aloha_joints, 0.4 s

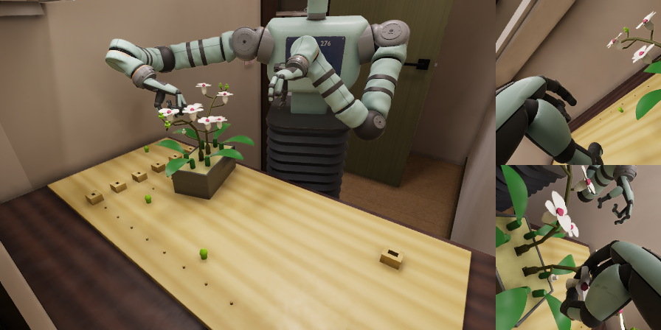R joints 22 81 -6 95 155 -95 -64, 430 -371 223, 31 19 -93, -17 97 14, 4, tips 15 26 90, 16 47 91, 6 37 54. L joints 50 -1 -51 126 35 -134 97, 384 -100 257, 44 -20 -88, -84 24 -48, 39, tips 13 -4 96, 13 -75 97, 5 -36 62. Torso joints 274. Base. Camera 1093 -34 474, -85 -17 -49, -19 98 -3
[0.872, -0.026, -0.882, 2.204, 0.607, -2.333, 1.695, 0.48, 0.013, -0.004, 0.096, 0.013, -0.075, 0.097, 0.005, -0.036, 0.062, 0.387, 1.406, -0.109, 1.662, 2.710, -1.662, -1.114, 0.05, 0.015, 0.026, 0.090, 0.016, 0.047, 0.091, 0.006, 0.037, 0.054, 0.274, 0.000, 0.000, 0.000]

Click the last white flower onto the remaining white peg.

[0.873, -0.026, -0.882, 2.204, 0.607, -2.333, 1.695, 0.48, 0.013, -0.005, 0.096, 0.013, -0.074, 0.097, 0.005, -0.036, 0.062, 0.331, 1.336, -0.025, 1.775, 2.577, -1.623, -1.280, 0.00, 0.016, 0.029, 0.089, 0.017, 0.043, 0.089, 0.006, 0.037, 0.054, 0.274, 0.000, 0.000, 0.000]
